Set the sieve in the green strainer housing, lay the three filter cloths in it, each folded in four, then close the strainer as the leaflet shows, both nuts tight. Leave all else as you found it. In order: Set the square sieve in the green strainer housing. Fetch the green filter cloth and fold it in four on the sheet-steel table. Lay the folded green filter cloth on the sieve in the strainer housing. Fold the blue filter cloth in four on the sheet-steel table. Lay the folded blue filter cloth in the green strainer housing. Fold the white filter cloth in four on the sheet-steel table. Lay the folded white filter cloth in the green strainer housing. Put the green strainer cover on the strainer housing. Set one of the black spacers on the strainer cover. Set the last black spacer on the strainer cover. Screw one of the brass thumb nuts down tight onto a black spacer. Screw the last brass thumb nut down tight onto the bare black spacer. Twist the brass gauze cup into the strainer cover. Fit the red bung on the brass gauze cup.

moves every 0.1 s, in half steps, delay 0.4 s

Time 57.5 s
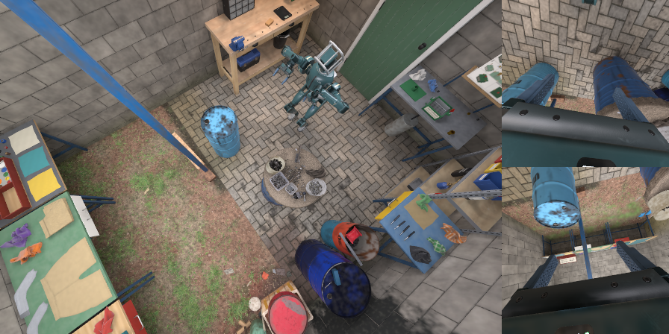C577 R568834536439563451563501423110e595838627 L652881502486599490559500419110e723847475

R513542444511494489500
R510532456507496491500
R508522471505496493500
R504512485
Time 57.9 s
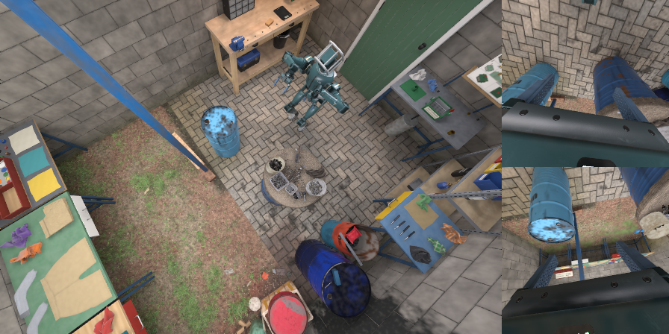C577 R572846520450574455567500426110e598840611 L652881502486599490559500419110e723847475

R501504496
hold
hold
hold
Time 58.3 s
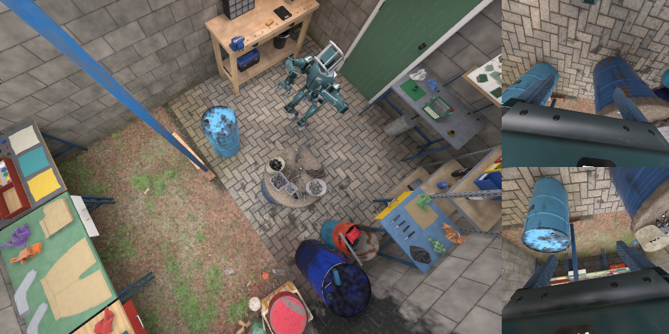C577 R574854510457581459569500428110e602842600 L652881502486599490559500419110e723847475

R500494500e502490502 L500494500
R500482500e504478501 L500484500e500484500
R500470500e502470500 L500472500e500472500
R500462500e502464498 L500462500e500462500
R500454500e504458498 L500452500e498458502
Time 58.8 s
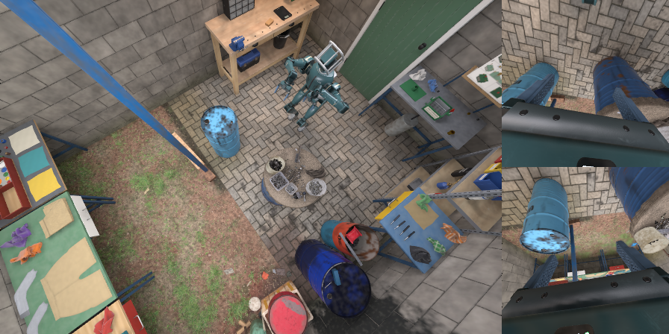C577 R574854510458581459570500428110e602843599 L652881502486599490559500419110e723847475

R500452500e505456495 L500450500e498458502
R502456500e504458498 L500456500e500460500
R500464500e498462500 L500464500e500462500
R500464500e498462500 L500464500e500462500
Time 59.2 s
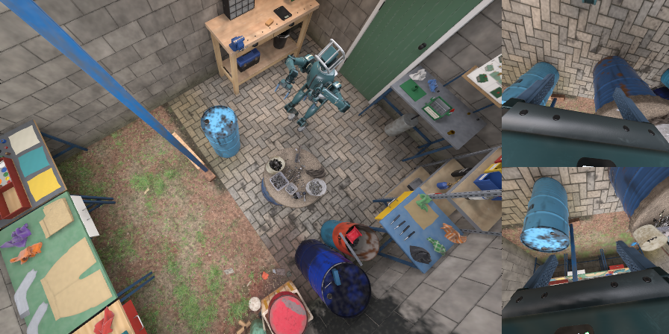C577 R574848510458581459570500428110e603836599 L652874502486599490559500419110e723841475

R498460500e500462500 L500460500e500462500
R500460500e500462500 L500462500e500462500
R500462500e500462500 L500462500e500462500
R500464500e500462500 L500464500e500462500
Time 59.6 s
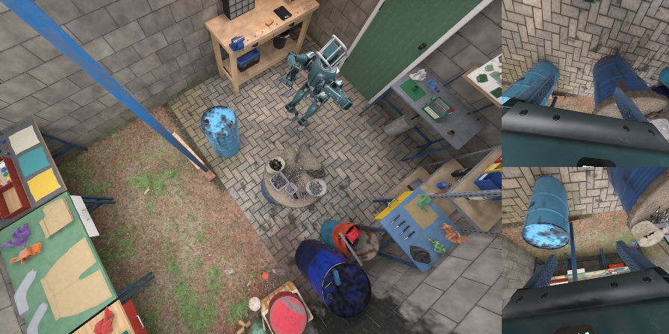C577 R574838510458581459570500428110e603827599 L652865502486599490559500419110e723832475

R500466500e498464500 L500466500e500462500
R500464500e498462500 L500464500e500462500
R500460500e500460500 L500458500e500460500
R500460500e500460500 L500460500e500462500
